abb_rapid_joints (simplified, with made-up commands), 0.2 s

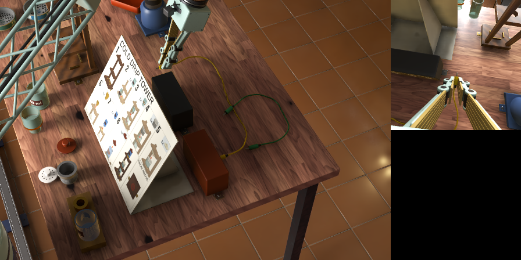R joints -29 62 70 11 69 22, 755 470 68, -39 -1 -92, -2 100 0, 11. Torso joints 165. Camera 270 -906 1578, 24 57 -79, 92 -40 -1
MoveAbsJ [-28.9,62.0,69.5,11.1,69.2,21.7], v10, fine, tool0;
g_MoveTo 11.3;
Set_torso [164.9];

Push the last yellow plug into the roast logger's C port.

MoveAbsJ [-26.1,63.7,65.6,10.1,71.3,20.5], v300, fine, tool0;
g_MoveTo 0.0;
